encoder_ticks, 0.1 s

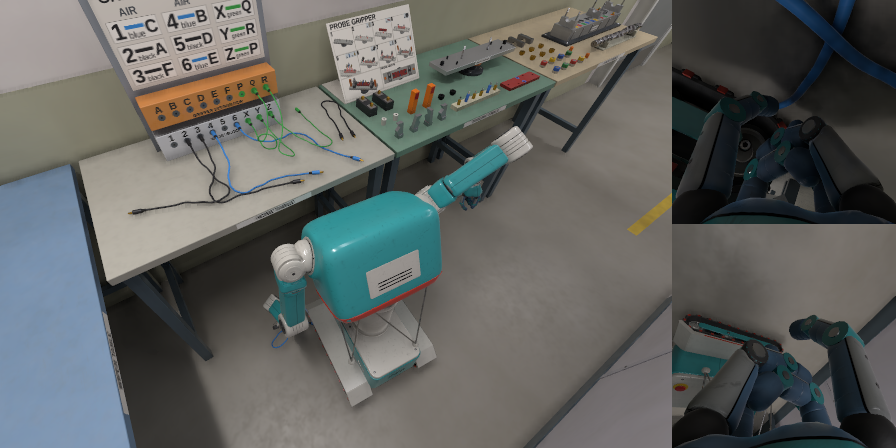R joints 57 148 -91 127 -65 49 -6, 163 -587 509, -28 0 -96, -94 18 28, 0, tips 0 18 95, 15 0 123, 0 -16 67, -15 0 123. L joints 11 7 8 66 -144 72 42, 214 258 32, -23 -46 -86, 38 77 -52, 0, tips 0 -18 95, 15 0 123, 0 16 67, -15 0 123. Torso joints 17. Base. Camera -424 404 1597, 55 -29 -78, -45 -89 1
2695,3727,1014,3495,1308,2603,1979,0,0,18,95,15,0,123,0,-16,67,-15,0,123,2177,2124,2141,2797,407,2869,2523,0,0,-18,95,15,0,123,0,16,67,-15,0,123,17,0,0,2048

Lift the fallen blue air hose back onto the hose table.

2694,3727,1014,3495,1308,2603,1980,0,0,23,84,15,0,123,0,-16,75,-15,0,123,2196,2123,2133,2751,408,2849,2504,0,0,-24,85,14,0,123,0,17,76,-15,0,123,17,0,0,2048
